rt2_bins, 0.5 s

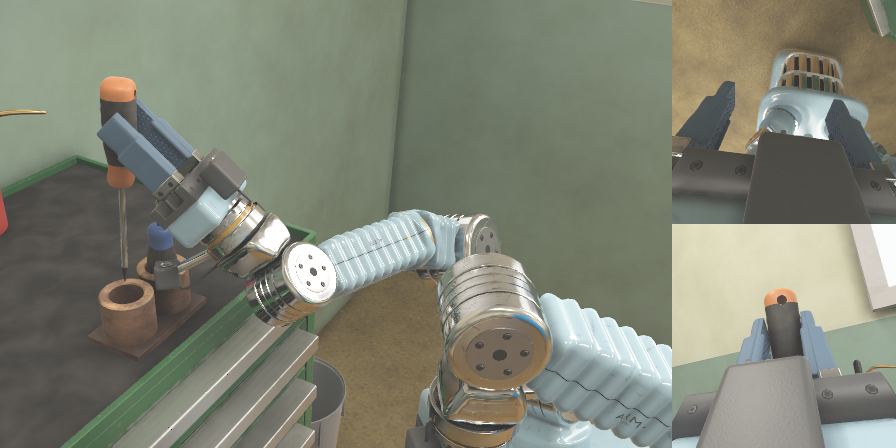R 666 -99 1213, 65 -32 69, -40 -92 -4, 34. L 425 203 957, 0 0 -100, 0 -100 0, 94. Camera 631 549 1476, -22 -83 -50, -97 23 4

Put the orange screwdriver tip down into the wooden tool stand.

0 130 129 111 126 131 119 255 128 128 128 128 128 128 0
